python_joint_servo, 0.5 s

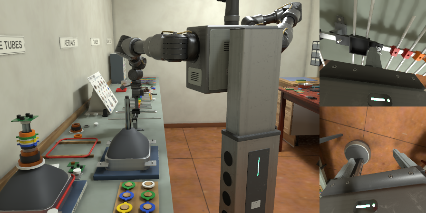R joints 136 52 -128 132 -73 20 157, 397 -358 313, 0 0 -100, 11 -99 0, 110. L joints 92 21 -120 64 -64 14 26, 631 266 105, 0 0 -100, 94 -35 0, 0. Torso joints 756. Base. Camera -1028 754 516, 91 -35 -23, -36 -93 -2
right.servo_j([2.378, 0.913, -2.243, 2.299, -1.272, 0.346, 2.732])
right.gripper.move(0.110)
left.servo_j([1.608, 0.360, -2.093, 1.124, -1.115, 0.247, 0.456])
left.gripper.move(0.000)
torso.move(0.756)
base.move(0.000, 0.000, 0.000)

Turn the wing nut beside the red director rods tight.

right.servo_j([2.376, 0.912, -2.244, 2.293, -1.271, 0.345, 2.726])
left.servo_j([1.580, 0.255, -2.158, 0.852, -1.116, 0.380, 0.330])
base.move(0.000, 0.000, 0.001)
